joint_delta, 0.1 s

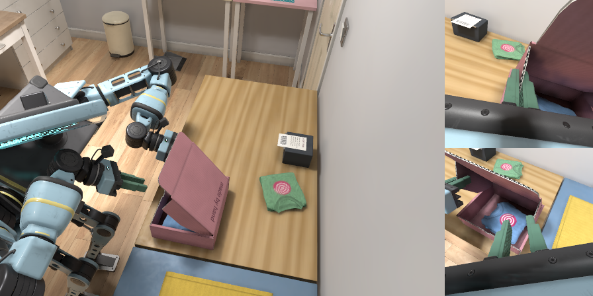R joints 151 39 -78 139 -112 82 63, 449 -66 1039, 76 34 -56, 55 -79 27, 24. L joints 142 42 -104 139 -156 94 106, 547 157 954, 96 5 -29, 7 -100 6, 2. Torso joints 266. Base. Camera 769 -618 1813, -11 69 -71, 98 20 4

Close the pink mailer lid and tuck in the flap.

R497507537442589473352500 L500498501498508502499501 B500500500
